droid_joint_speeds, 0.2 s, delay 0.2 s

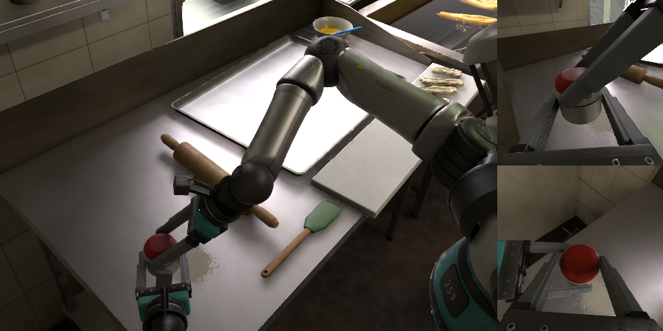R joints 106 50 -122 117 42 -57 -92, 518 -176 140, 70 0 -71, 0 -100 0, 60. L joints 57 9 -71 55 137 -37 93, 519 -181 107, 17 -96 -21, -99 -17 1, 61. Torso joints 216. Camera 378 385 843, -2 -74 -67, -100 1 2

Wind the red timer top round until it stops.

[0.00, 0.00, 0.00, 0.00, 0.00, 0.00, 0.00, 0.07, 0.00, 0.00, 0.00, 0.00, 0.00, 0.00, 0.00, 0.45, 0.000]
